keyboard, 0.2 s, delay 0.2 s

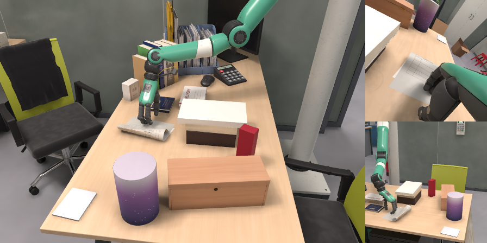R -139 698 1097, 7 99 10, -43 12 -90, 45, tips 22 25 153, 30 90 154, 6 90 154. Camera 1452, 0 55 83, 100 0 0

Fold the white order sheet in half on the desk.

> a1 s5 z2 middle 0 2 1
